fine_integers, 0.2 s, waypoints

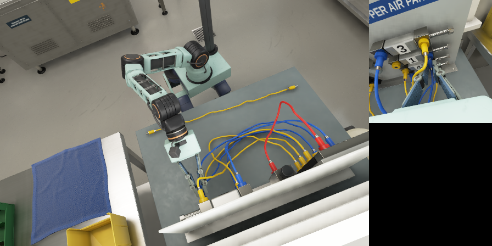R 644 -289 200, 76 -10 -64, -13 -99 0, 13. Camera 803 -270 934, -47 5 -88, 45 87 -19
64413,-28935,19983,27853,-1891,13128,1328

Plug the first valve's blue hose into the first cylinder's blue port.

65511,-28933,19883,27734,-1890,13370,0
